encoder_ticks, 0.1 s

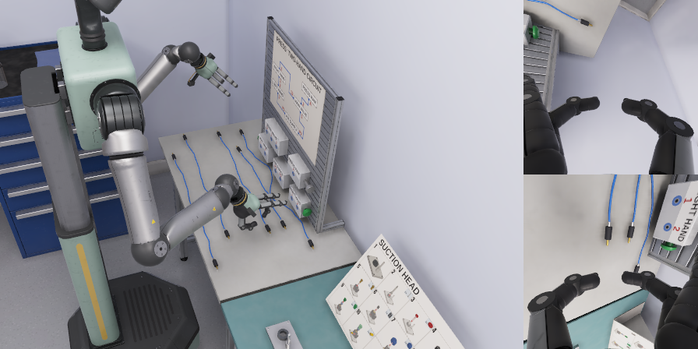R joints -5 37 -29 113 -18 -63 50, 483 -219 96, 52 0 -85, 84 18 51, 26, tips 0 -23 129, 23 103 129, 0 21 131, -23 103 129. L joints 3 8 21 128 -51 -94 -39, 519 397 306, 55 37 -75, -38 91 17, 26, tips 0 23 129, 23 -99 133, 0 -21 131, -23 -99 133. Torso joints 913. Base. Camera -18 -1386 1427, 29 69 -66, 93 -36 4
1996,2464,1724,3333,1847,1334,2616,26,0,-23,129,23,103,129,0,21,131,-23,103,129,2077,2138,2284,3503,1462,974,1601,26,0,23,129,23,-99,133,0,-21,131,-23,-99,133,913,0,0,2048

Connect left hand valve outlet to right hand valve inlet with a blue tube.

2046,2435,1681,3297,1857,1269,2598,25,0,-22,129,23,103,129,0,21,131,-23,103,129,2058,2187,2242,3460,1495,977,1734,26,0,23,129,23,-102,129,0,-21,131,-23,-102,129,913,0,0,2048
